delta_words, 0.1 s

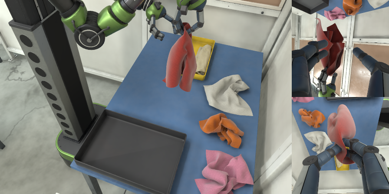R 140 455 693, 1 100 0, -94 1 33, 0, tips 0 -5 142, 12 8 145, -12 7 144. L 93 567 849, 45 42 -79, 87 0 49, 52, tips 0 35 145, 12 -34 147, -12 -34 146. Base. Camera 892, 0 75 66, 100 0 0

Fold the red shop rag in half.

R right 0t500513493i500487495m500488495 L left 22 down 14 near 16 ccw 3 open 1t500500500i500500500m500500500 B500500500
